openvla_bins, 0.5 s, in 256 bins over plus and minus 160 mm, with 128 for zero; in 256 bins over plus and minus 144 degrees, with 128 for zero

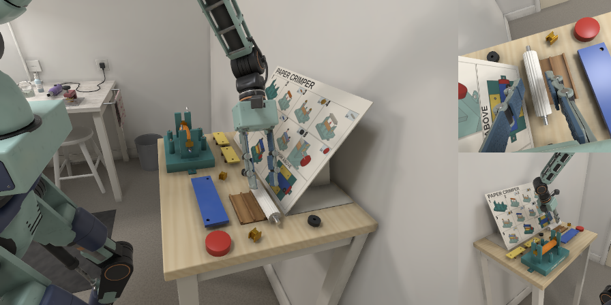R 80 62 567, 12 99 -5, -96 11 -25, 40. Base. Camera 399, 2 -87 -49

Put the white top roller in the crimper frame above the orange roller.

130 155 134 128 128 128 74 128 128 128
